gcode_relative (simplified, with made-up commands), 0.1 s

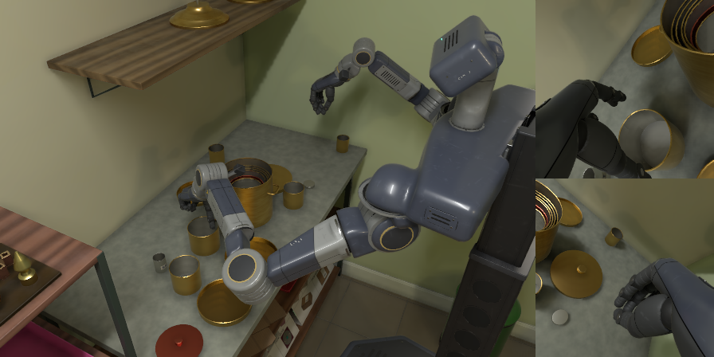R 538 -267 290, 0 0 -100, 97 24 0, 0, tips 16 41 124, 21 56 125, 4 55 125, -13 56 122, -28 58 109. L 627 221 125, 0 0 -100, -97 24 0, 96, tips 15 12 123, 24 -104 125, 6 -106 125, -10 -40 67, -22 -39 60. Base. Camera -154 879 970, 51 -63 -58, -78 -62 -1

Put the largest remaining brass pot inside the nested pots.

T1 G91 G1 X0.0 Y0.0 Z0.0 A0.0 B0.0 C0.0 S2.4
